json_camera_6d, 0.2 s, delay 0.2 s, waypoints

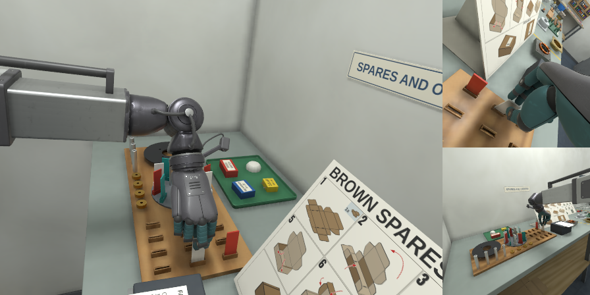R -42 174 565, -10 88 47, 34 48 -81, 10, tips 15 35 122, 24 61 122, 6 60 122, -8 31 79, -18 32 70. Base. Camera 1335, 9 -90 -43
{"arm": {"position": [-0.042, 0.174, 0.565], "rotation": [0.935, -0.077, 0.347, 0.340, 0.476, -0.811], "gripper": 0.010, "thumb": [0.015, 0.035, 0.122], "index": [0.024, 0.061, 0.122], "middle": [0.006, 0.060, 0.122], "ring": [-0.008, 0.031, 0.079], "little": [-0.018, 0.032, 0.070]}, "base": [0.000, 0.000, 0.000]}

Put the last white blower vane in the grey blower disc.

{"arm": {"position": [-0.042, 0.175, 0.565], "rotation": [0.936, -0.076, 0.344, 0.337, 0.483, -0.808], "gripper": 0.003, "thumb": [0.015, 0.039, 0.122], "index": [0.024, 0.060, 0.122], "middle": [0.006, 0.056, 0.122], "ring": [-0.009, 0.031, 0.077], "little": [-0.018, 0.032, 0.071]}, "base": [0.000, 0.000, 0.000]}
